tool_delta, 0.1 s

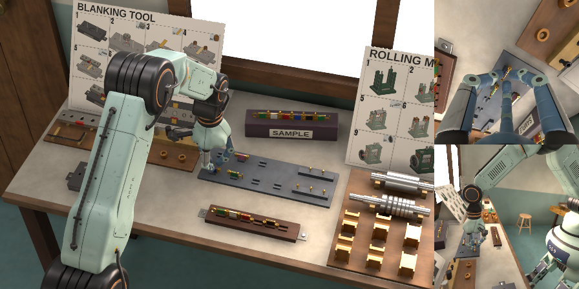R -77 1327 1190, -1 100 0, 31 0 95, 13, tips 0 -15 147, 12 7 146, -13 8 146. Camera 2171, -4 73 69, 100 5 0

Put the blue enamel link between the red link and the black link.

R501502511500500500492t500505500i497498500m504498500
